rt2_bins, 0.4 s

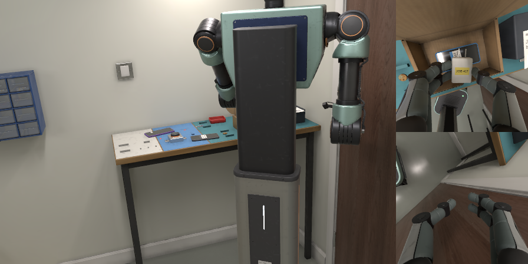R 443 -204 92, 49 14 -86, 87 0 50, 22, tips 0 -20 146, 12 19 147, -12 19 147. L 624 205 114, 28 -4 -96, 32 -94 14, 34, tips 0 25 145, 12 -25 146, -12 -26 146. Base. Camera -1231 -238 639, 87 37 -32, 36 -93 -8

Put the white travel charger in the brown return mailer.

0 128 128 128 128 128 128 210 128 128 128 128 128 128 128 128 128 135 134 85 128 128 130 217 128 126 128 128 129 128 128 129 128 128 128 128
